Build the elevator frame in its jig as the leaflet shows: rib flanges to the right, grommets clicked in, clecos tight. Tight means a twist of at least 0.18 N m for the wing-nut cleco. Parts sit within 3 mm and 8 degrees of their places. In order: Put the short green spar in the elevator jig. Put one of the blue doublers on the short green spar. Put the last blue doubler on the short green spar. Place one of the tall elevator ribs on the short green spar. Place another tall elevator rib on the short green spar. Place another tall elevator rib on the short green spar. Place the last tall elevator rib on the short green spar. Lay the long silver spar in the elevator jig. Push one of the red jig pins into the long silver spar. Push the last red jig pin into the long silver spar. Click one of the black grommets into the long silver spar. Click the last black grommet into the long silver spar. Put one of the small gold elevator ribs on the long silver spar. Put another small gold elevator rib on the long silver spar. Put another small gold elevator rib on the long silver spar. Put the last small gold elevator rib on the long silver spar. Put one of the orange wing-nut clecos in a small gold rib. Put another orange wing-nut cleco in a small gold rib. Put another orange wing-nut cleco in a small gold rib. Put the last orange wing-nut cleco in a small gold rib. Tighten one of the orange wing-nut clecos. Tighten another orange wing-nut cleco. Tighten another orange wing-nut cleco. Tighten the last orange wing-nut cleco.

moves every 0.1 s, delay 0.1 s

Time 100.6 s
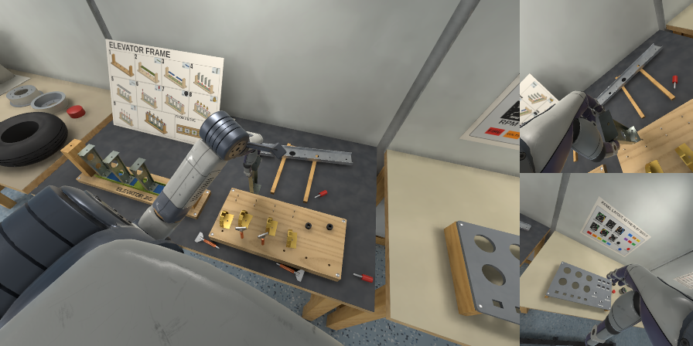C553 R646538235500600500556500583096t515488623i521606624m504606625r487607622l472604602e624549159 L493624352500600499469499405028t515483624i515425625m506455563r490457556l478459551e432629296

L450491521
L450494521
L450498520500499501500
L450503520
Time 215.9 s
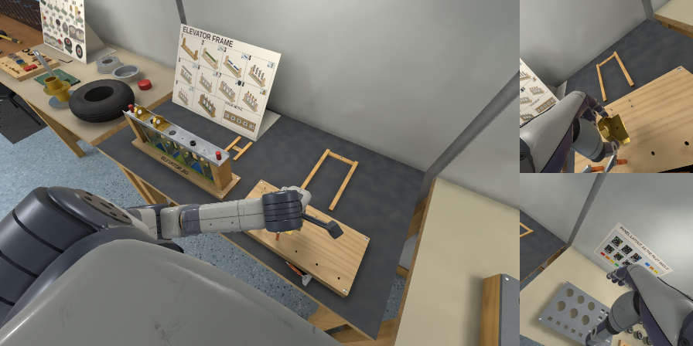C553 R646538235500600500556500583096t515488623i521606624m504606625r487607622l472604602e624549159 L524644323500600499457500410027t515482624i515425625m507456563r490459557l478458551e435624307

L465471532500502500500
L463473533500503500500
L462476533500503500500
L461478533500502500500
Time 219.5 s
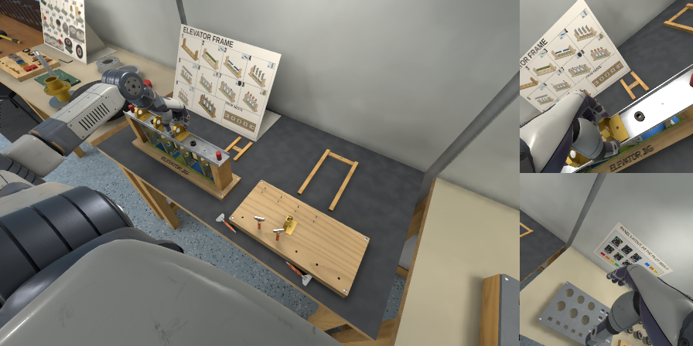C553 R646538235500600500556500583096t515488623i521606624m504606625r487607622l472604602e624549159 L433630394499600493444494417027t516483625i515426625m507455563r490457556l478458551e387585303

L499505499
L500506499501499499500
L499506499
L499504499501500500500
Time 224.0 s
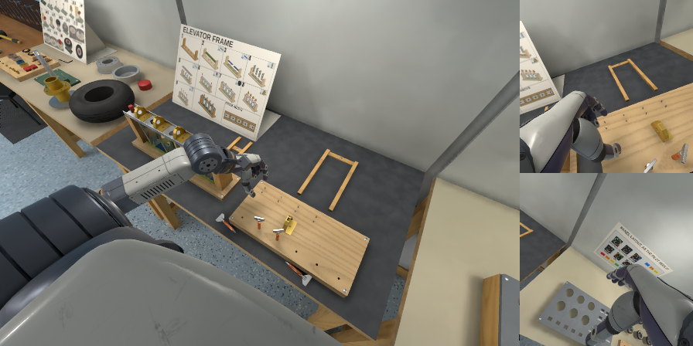C553 R646538235500600500556500583096t515488623i521606624m504606625r487607622l472604602e624549159 L502642344530593479449497414036t515488625i515418625m506457574r490460566l479461560e402611295

L533521471
L529518475499499499500
L523515480
L515510487500500499500
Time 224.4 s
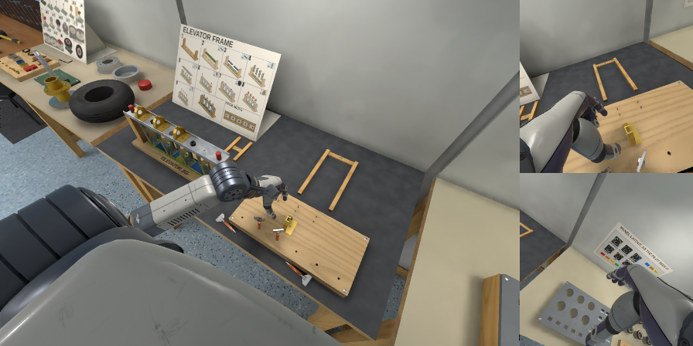C553 R646538235500600500556500583096t515488623i521606624m504606625r487607622l472604602e624549159 L516651332533592478449497414036t515488625i515418625m506457574r490460566l479461560e413623288

L507504493
L502501498
hold
hold
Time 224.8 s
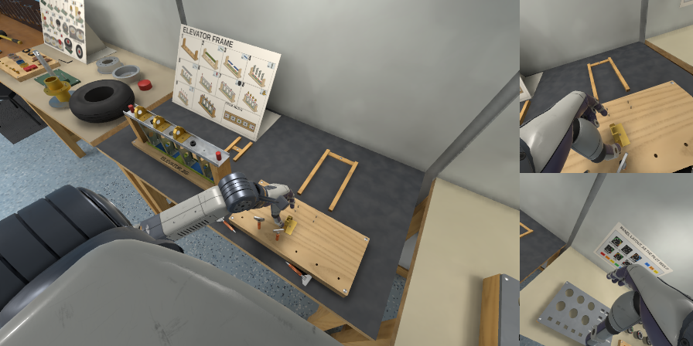C553 R646538235500600500556500583096t515488623i521606624m504606625r487607622l472604602e624549159 L520654328533592478449497414036t515488625i515418625m506457574r490460566l479461560e416625285

L501509500
L502517499
L502521498
L502519499500499499500
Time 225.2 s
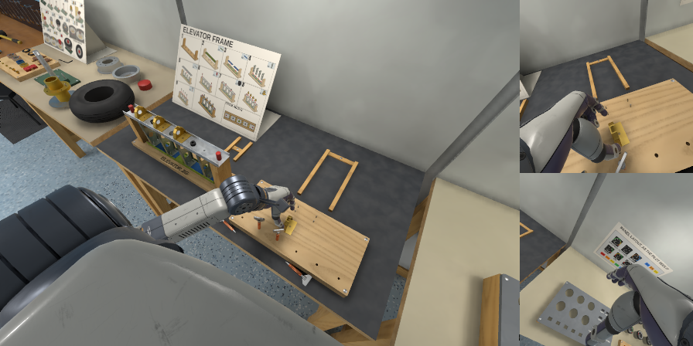C553 R646538235500600500556500583096t515488623i521606624m504606625r487607622l472604602e624549159 L521657328533592477449497414036t515488625i515418625m506457574r490460566l479461560e417626284

L502516499
L502513499
L501508499
hold
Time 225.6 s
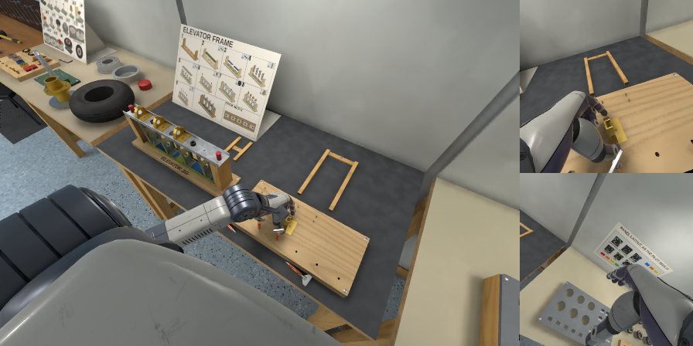C553 R646538235500600500556500583096t515488623i521606624m504606625r487607622l472604602e624549159 L522664327534591478450498414036t515488625i515418625m506457574r490460566l479461560e418627281

hold
Lt500495500i500505500
hold
Li500505500
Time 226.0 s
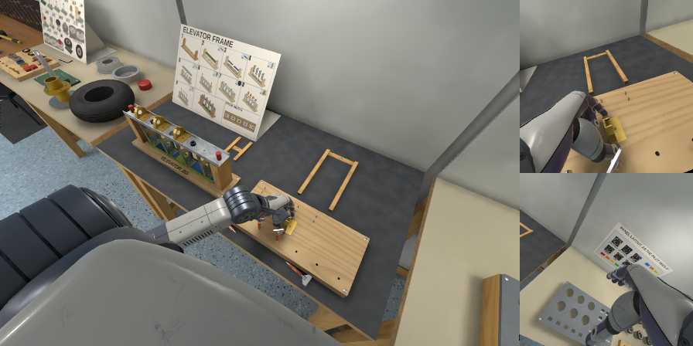C553 R646538235500600500556500583096t515488623i521606624m504606625r487607622l472604602e624549159 L522665327534591478450498414033t515486625i515420625m506457574r490460566l479461560e418627281

Lt500496500i500505500
Lt500496500i500505500
Lt500500499i500501500
Lt500496499i500505499r500500499l500500499
Lt500491498i501509498m500500497r500500497l500500497
Lt500488498i501511498
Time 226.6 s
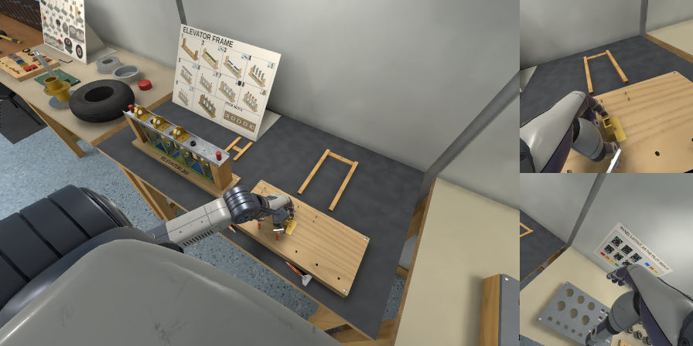C553 R646538235500600500556500583096t515488623i521606624m504606625r487607622l472604602e624549159 L522665327534591478450498414028t515484624i515424625m506457574r490460566l479461559e418627281

Lm500500497r500500497
Lt501488499i501511499m500500497r500500497l501499498
Lm500500497l501499498
Lm500500497r500500497l501499498
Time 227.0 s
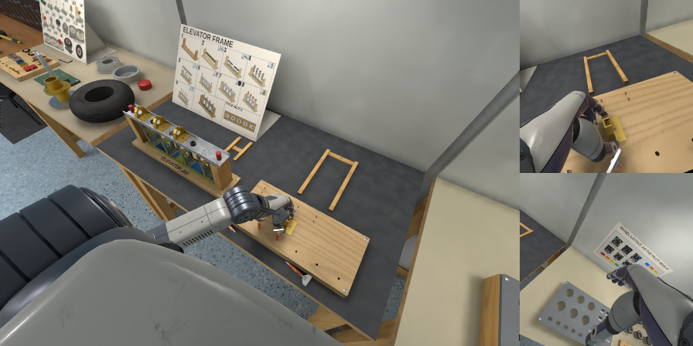C553 R646538235500600500556500583096t515488623i521606624m504606625r487607622l472604602e624549159 L522665327534591478450498414027t515482624i515425625m506456570r490460562l479460556e418627281

L500498501i501512498m500500497r500500497l500500498
L497491503
L493482507t501489498m500500497r500499497l500500498
L485474516
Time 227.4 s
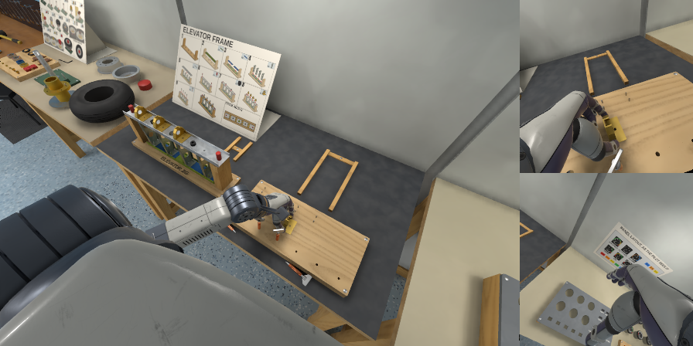C553 R646538235500600500556500583096t515488623i521606624m504606625r487607622l472604602e624549159 L521663328534591478450498414026t515482625i515425625m506456566r491460559l479460554e417627282

L477470525
L472467530m500499498r499499499l500499499
L471466531
L470464532500501500500
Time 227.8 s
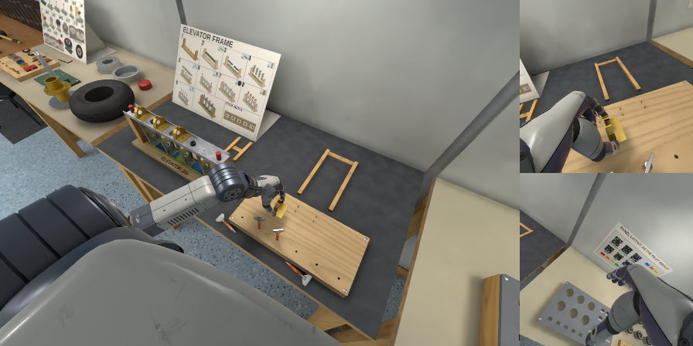C553 R646538235500600500556500583096t515488623i521606624m504606625r487607622l472604602e624549159 L513651337534591478450498414027t515482624i515425625m506456564r490459557l479459552e410620290

L469464532r500499499l500499499
L467466531
L466468531
L464471531e480471506
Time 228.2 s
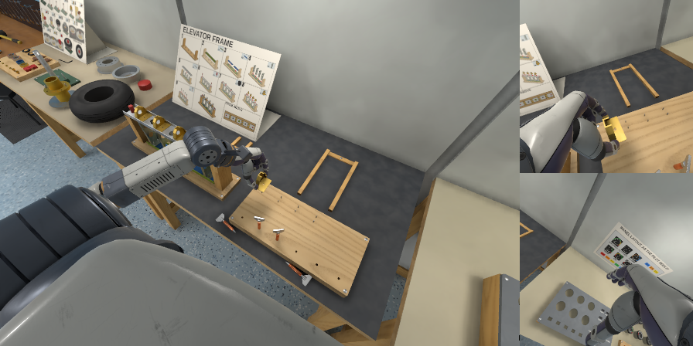C553 R646538235500600500556500583096t515488623i521606624m504606625r487607622l472604602e624549159 L497634352534591478449498414027t515482624i515425625m506455563r490458556l478458551e397602300

L461474530500501499500e482475500
L457478529501502499500e484480495
L454482527e487487492
L451489525501501500500
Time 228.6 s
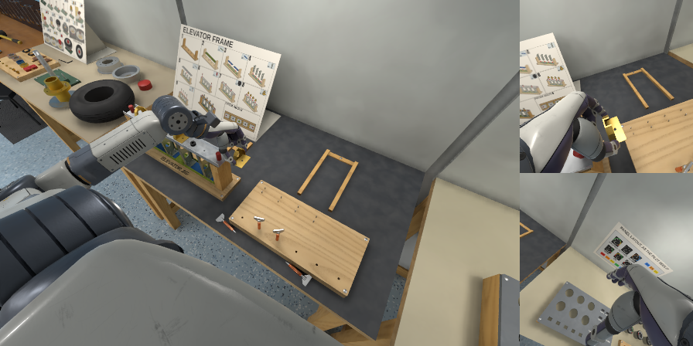C553 R646538235500600500556500583096t515488623i521606624m504606625r487607622l472604602e624549159 L480624365535591478448499415027t515482624i515425625m506455563r490458556l478458551e390594299

L450496524501501500500
L453504523501501499500
L459511522
L470517518500501500500
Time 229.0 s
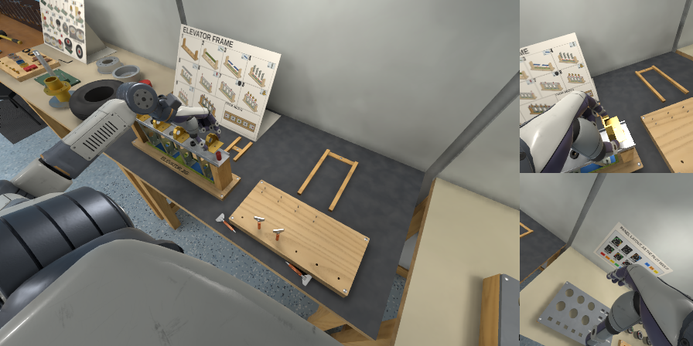C553 R646538235500600500556500583096t515488623i521606624m504606625r487607622l472604602e624549159 L462622374535591479447501415027t515482624i515425625m506455563r490458556l478458551e389594295

L481517514
L491511507
L498504502
hold
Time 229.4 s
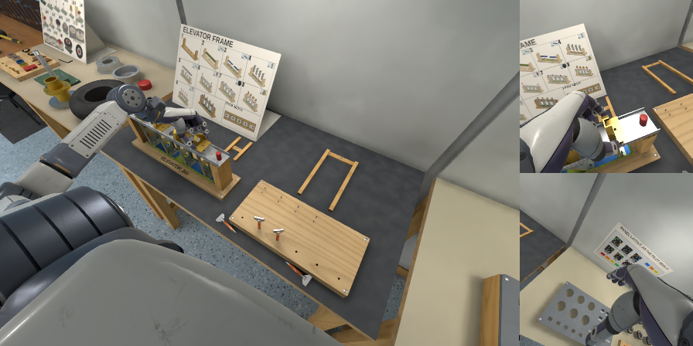C553 R646538235500600500556500583096t515488623i521606624m504606625r487607622l472604602e624549159 L452628379536591478446501416027t515482624i515425625m506455563r490458556l478458551e390595296

hold
L500500500500500501500
L500500501497500502500
L501500501494501504500
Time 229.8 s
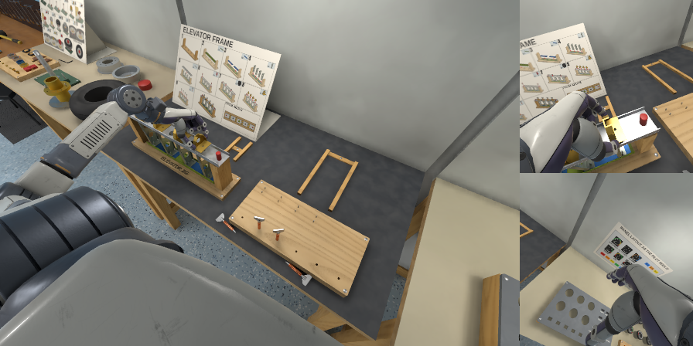C553 R646538235500600500556500583096t515488623i521606624m504606625r487607622l472604602e624549159 L452629380535591478446501416027t515482624i515425625m506455563r490458556l478458551e390595296

L501502502493501504500
L501504502495501503500
L501504502
L501502502502500499500
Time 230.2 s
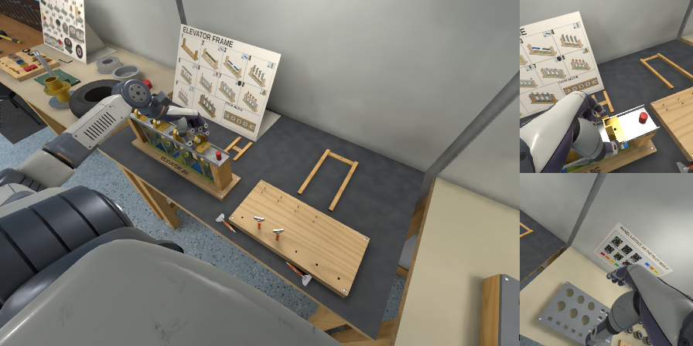C553 R646538235500600500556500583096t515488623i521606624m504606625r487607622l472604602e624549159 L452630380530591470445491417027t515482624i515425625m506455563r490458556l478458551e389591301

L500501501504500498500
L500502499504500497500
L500502498504499497500
L499502499504499497500
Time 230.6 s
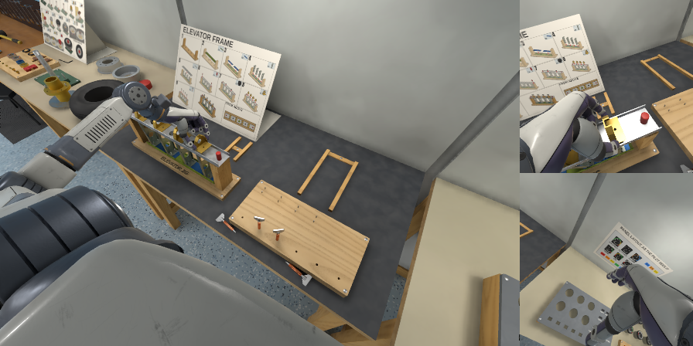C553 R646538235500600500556500583096t515488623i521606624m504606625r487607622l472604602e624549159 L453631380532591473445495417027t515483624i515425625m506455563r490458556l478458551e390593299

L498503499503500498500
L499504499
L500506499501500500500
L500506499501500499500
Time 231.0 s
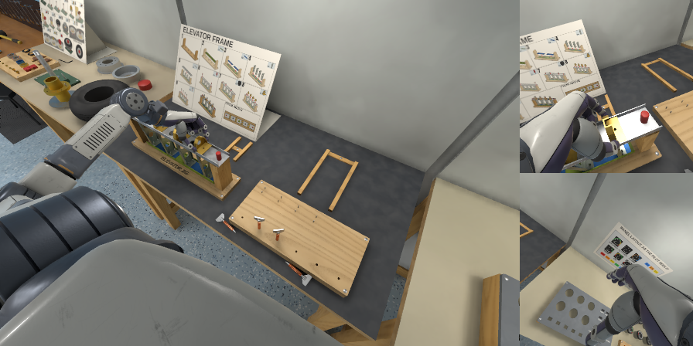C553 R646538235500600500556500583096t515488623i521606624m504606625r487607622l472604602e624549159 L452632380535591478445501416027t515483624i515425625m506455563r490458556l478458551e390596296

L499505499
L500500500499500501500
hold
hold
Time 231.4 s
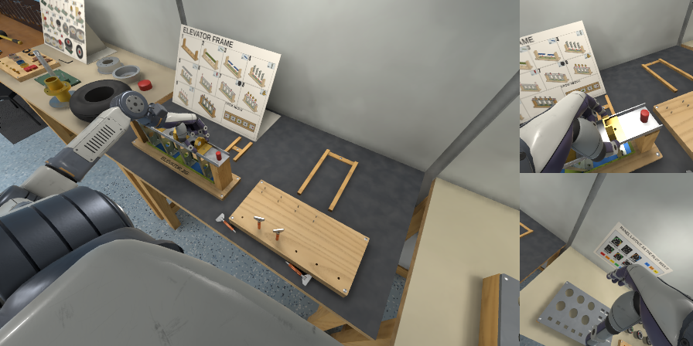C553 R646538235500600500556500583096t515488623i521606624m504606625r487607622l472604602e624549159 L452632380536591478445502416027t516483624i515425625m506455563r490458556l478458551e390597296

Lt499488498i502511498r500499500
L500500500
hold
Lt500494499i500506499
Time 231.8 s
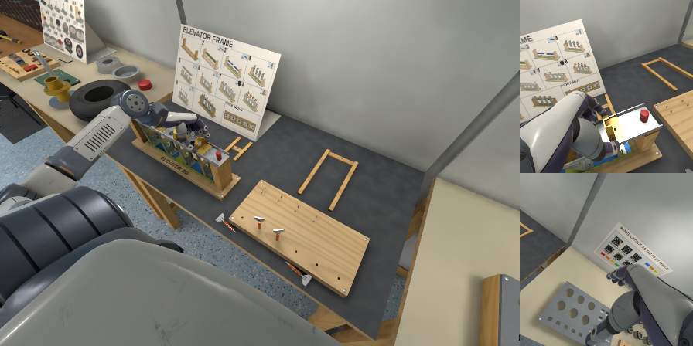C553 R646538235500600500556500583096t515488623i521606624m504606625r487607622l472604602e624549159 L452632380535591478445501416027t514483624i515425625m506455563r490457556l478458551e390597296

Lt501500500i499500500r500501500
Lt501502500i499498500
Lt501504500i500496500
Lt500504500i500496500
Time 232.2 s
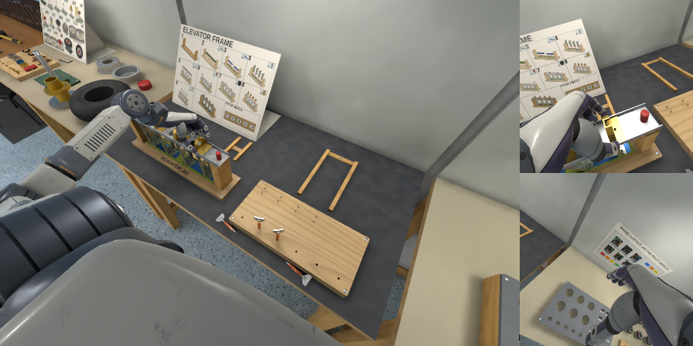C553 R646538235500600500556500583096t515488623i521606624m504606625r487607622l472604602e624549159 L452632380535591478445501416029t515484624i515424625m506455563r490458556l478458551e390596296

Lt500503500
Lt500501500m500501505r500501502l500501501
Lm500500506r500501506l501502505
Lm500500506r500501505l500502504
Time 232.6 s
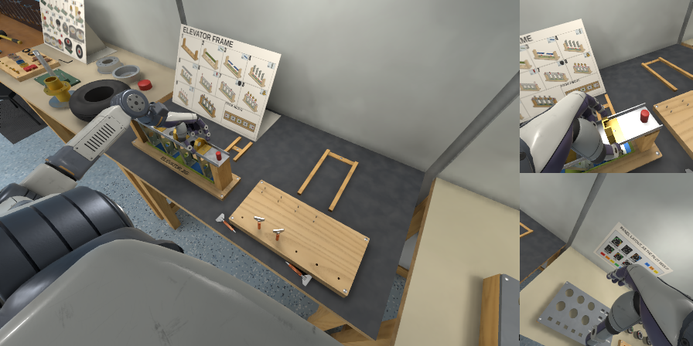C553 R646538235500600500556500583096t515488623i521606624m504606625r487607622l472604602e624549159 L452632380535591478445501416034t515488624i515420625m506456564r490458556l478458551e390596296

Lm500500506l501502506
Lm500501505r500500502
Lr500500502l501501504
Lm500500502l500500502
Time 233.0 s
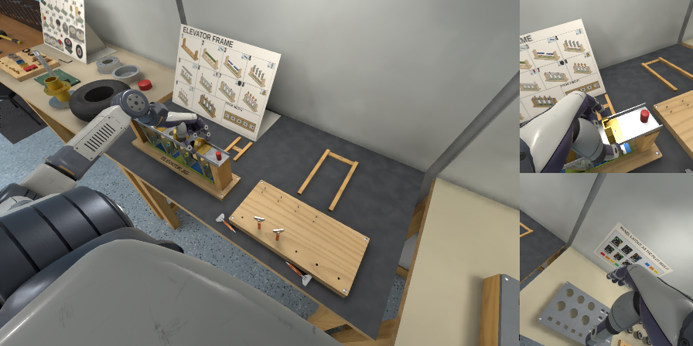C553 R646538235500600500556500583096t515488623i521606624m504606625r487607622l472604602e624549159 L452632380535591478445501416034t515488624i515420625m506456572r490459562l479461557e390596296

Lt500495500i500505500r500501504
hold
Lt500495500i500505500
Lt500496500i500505500
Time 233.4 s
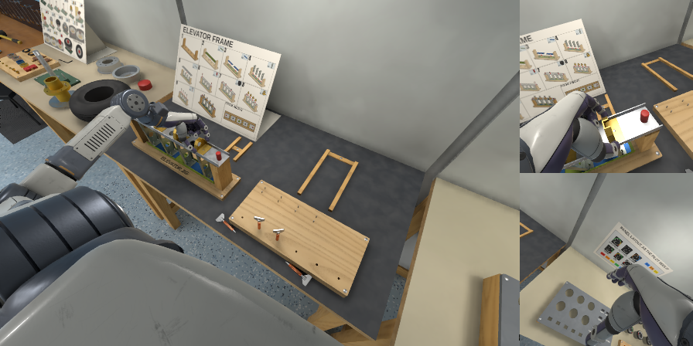C553 R646538235500600500556500583096t515488623i521606624m504606625r487607622l472604602e624549159 L452632380535591478445501416029t515484624i515424625m506456574r490460566l479461559e390596296

Lt500499500i500502500
Lt500495499i501506499m500500499r500499498l500500499
Lt500492499i501509499m500500497r500500497l501500497
Li501508499
Lt501491499i501509499m500500497r500500497l501499497
L501500499t501490499m500500497r500500497l501500497
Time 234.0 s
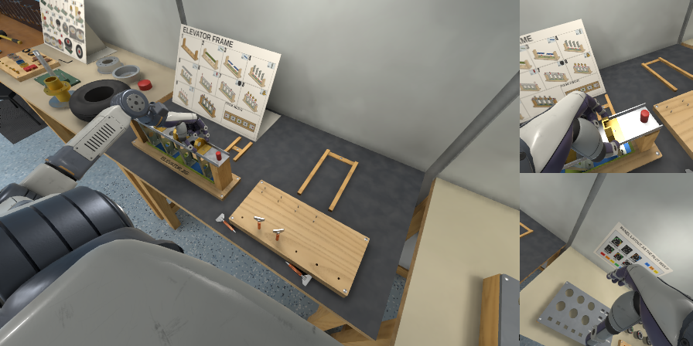C553 R646538235500600500556500583096t515488623i521606624m504606625r487607622l472604602e624549159 L452632380535591478445501416027t515483624i515425625m506456571r491460564l479461557e390596296

Lm500500497
L501499499m500500497r499500497l500500498
L501500499
Lm500500497r500500497l500500498
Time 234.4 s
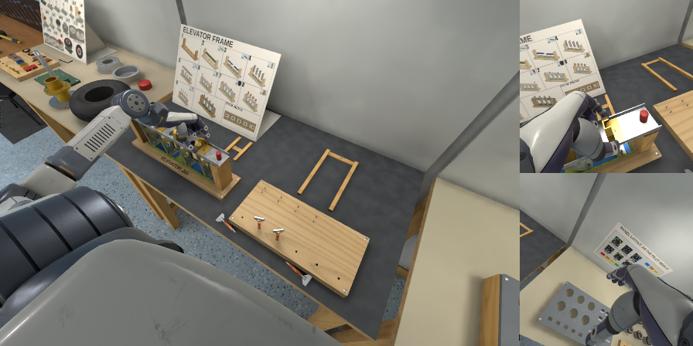C553 R646538235500600500556500583096t515488623i521606624m504606625r487607622l472604602e624549159 L453632380535591478445501416027t515483624i515425625m506456568r491460561l479461554e390596296

hold
Lm500500497r500499498l500499498
hold
hold
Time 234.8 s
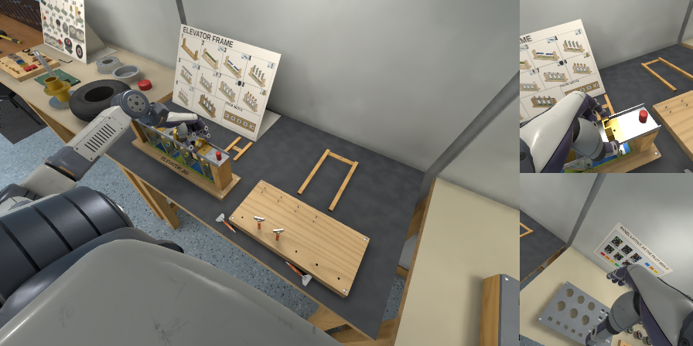C553 R646538235500600500556500583096t515488623i521606624m504606625r487607622l472604602e624549159 L453632379535591478445501416027t515483624i515425625m506456564r490460557l479460552e390597296

Lt500495499i500505499
Lt499500500i500501500m500500501r500501500l500501501
Lt500502500i500498500
Lt500504500i500496500
Lt500504500i500495500
Lm500500501r500500501
Lt500501500m500500505r500500503l501501502
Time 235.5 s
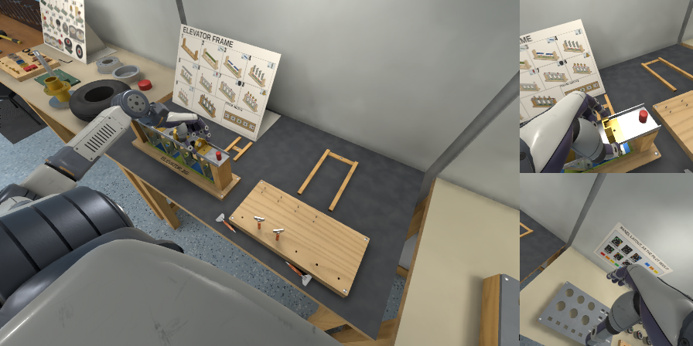C553 R646538235500600500556500583096t515488623i521606624m504606625r487607622l472604602e624549159 L453632379535591478445501416033t515487624i515421625m506456565r490460557l478460552e390597296

Lm500500506r500500504l501501505
Lm500500506r500499505
Lm500500505r500499504
Lr500499503l500500502
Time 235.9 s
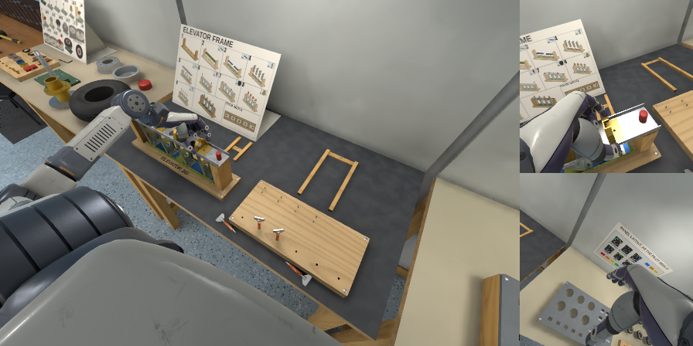C553 R646538235500600500556500583096t515488623i521606624m504606625r487607622l472604602e624549159 L453632379535591478445501416034t515487624i515420625m506457571r490460562l479461557e390597296

Lm500500502r500500502
Lr500500502l500500502
L501494499500501500500
L502482498500503500500
L508476491502510501500
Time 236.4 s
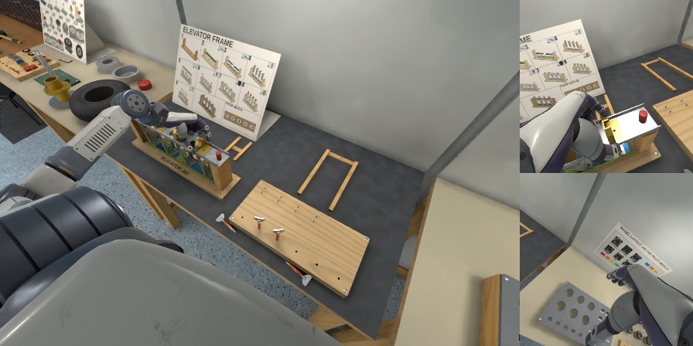C553 R646538235500600500556500583096t515488623i521606624m504606625r487607622l472604602e624549159 L453631379535591478445501417034t515487624i515420625m506457574r490460565l479462559e390596296

L517479480504520503500
L524484471505528505500t500488500i500512500
L527489468506532505500
L531497468507534504500t500488500i500513500
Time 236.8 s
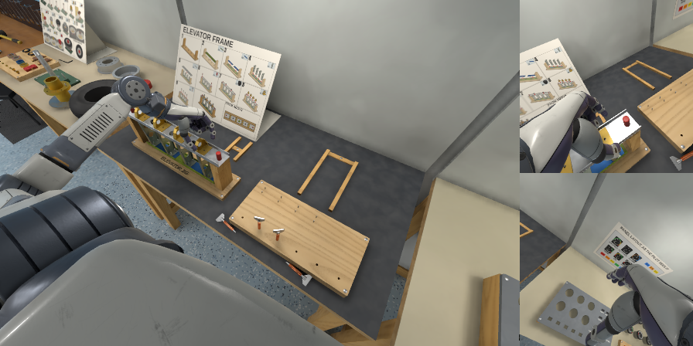C553 R646538235500600500556500583096t515488623i521606624m504606625r487607622l472604602e624549159 L459623372525594475425502434031t515486624i515422626m506457574r490460566l479461559e389592299

L534507469507533503500t500490500i500506500
L535517469507533503500t500491500i500506500
L535527469507533502500t500497500i500506500
L528535469508533500500i500502500
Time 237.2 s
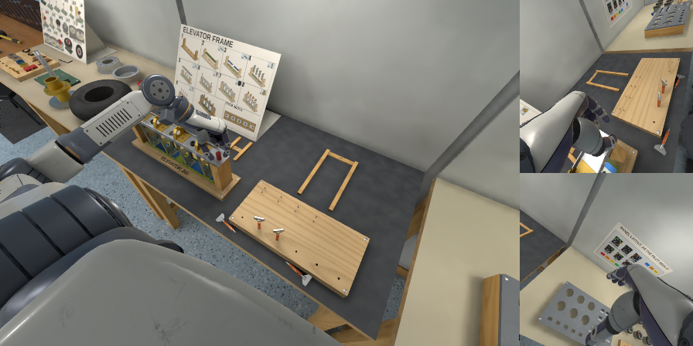C553 R646538235500600500556500583096t515488623i521606624m504606625r487607622l472604602e624549159 L472625358507597477403501478010t515471625i515434626m506457574r490460566l479461559e392589306

L518541468508532499500t501492498i502510497m500500499r500500499l500499499
L507544466507532498500t500498500i500501500m500500501r499500500l500499500
L498544466507531497500t501494498i501507498m500500499
L492544468507529497500t501491497i501510497m500500497r500500497l500500498
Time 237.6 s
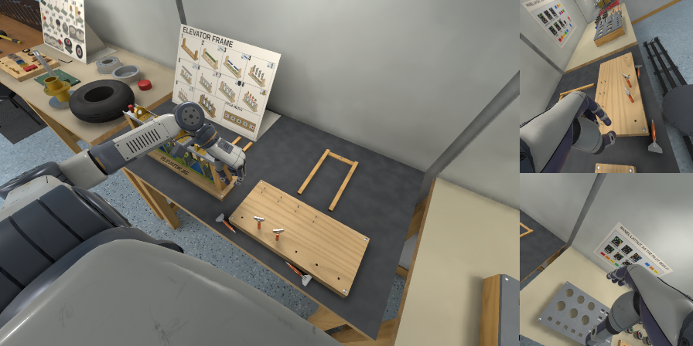C553 R646538235500600500556500583096t515488623i521606624m504606625r487607622l472604602e624549159 L480642345498599488403501526001t515466624i516442624m506457573r490460565l479461559e397596308

L489541469506527498500t499502501i499498501m500500501r500500501l500500501
L488535474505522498500t499505502i499493502m500500502
L490527481504517498500r500500502l500500501
L493518488502511499500
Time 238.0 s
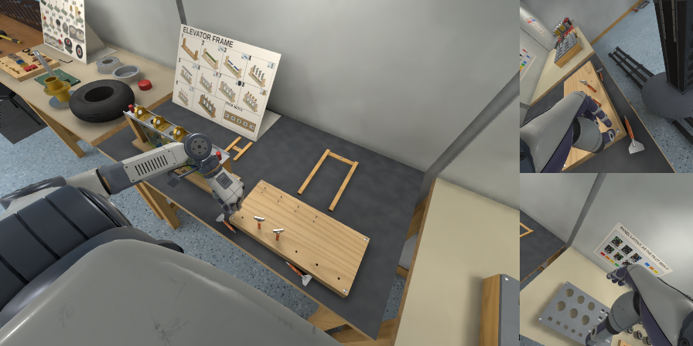C553 R646538235500600500556500583096t515488623i521606624m504606625r487607622l472604602e624549159 L476659333499600497420501561001t515465624i516442625m506457574r490460566l478461559e396600303

Ll501500500
L499501499500501500500
hold
hold
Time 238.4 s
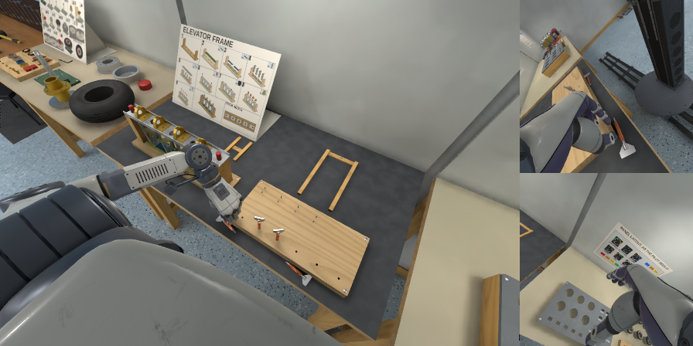C553 R646538235500600500556500583096t515488623i521606624m504606625r487607622l472604602e624549159 L474664329500600499427500568005t515468625i516439625m506456575r490460566l479461560e396601301

L500508500501499500500
L500515500
L500516500500499500500
L501514500500499500500
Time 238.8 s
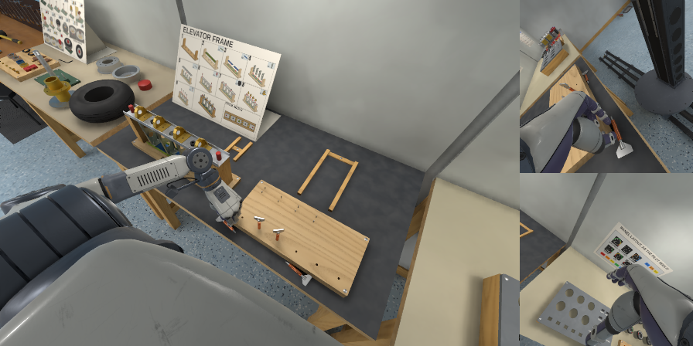C553 R646538235500600500556500583096t515488623i521606624m504606625r487607622l472604602e624549159 L474668329500600500427500568005t515468625i516439625m506456575r490460566l479461560e397602301

L501512500
L501509500
L500505500
hold
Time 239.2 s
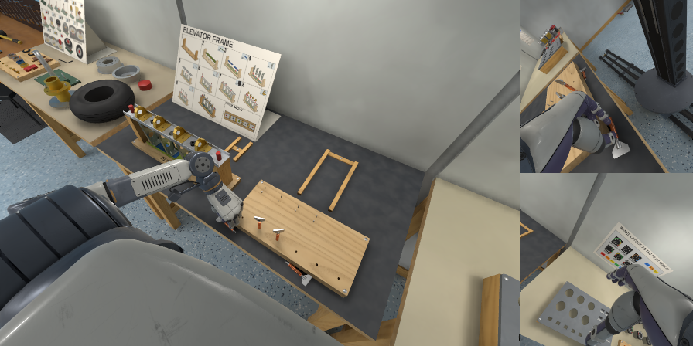C553 R646538235500600500556500583096t515488623i521606624m504606625r487607622l472604602e624549159 L475671330500600501426499567005t515468624i516439625m506456575r490460566l479461560e398604300

hold
hold
hold
L499504501i499500500
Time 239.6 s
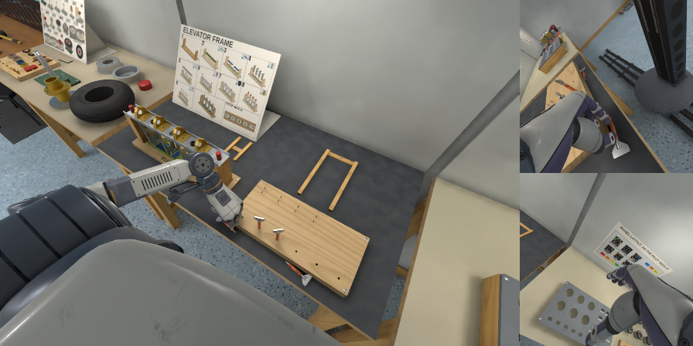C553 R646538235500600500556500583096t515488623i521606624m504606625r487607622l472604602e624549159 L475671330500600501426499567005t515468624i516439625m506456575r490460566l479461560e398604300

L497503502
L495503504
L494503506
L493500507
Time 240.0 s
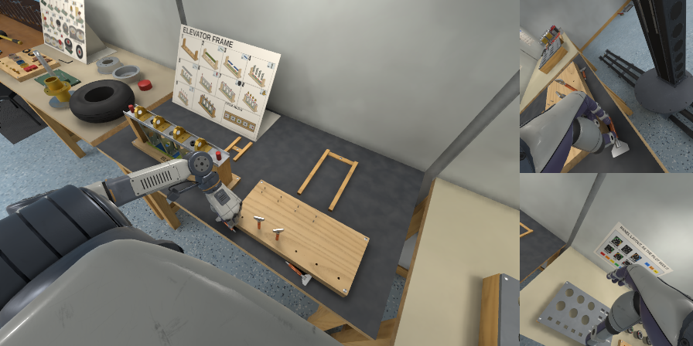C553 R646538235500600500556500583096t515488623i521606624m504606625r487607622l472604602e623549159 L474671331500600500426500567005t515467624i515437626m506456575r490460566l479461560e398604300

L493497506t500505500i500498499
L496493503i499496499
L499491501i499496500
L501494499499500500500i500498500
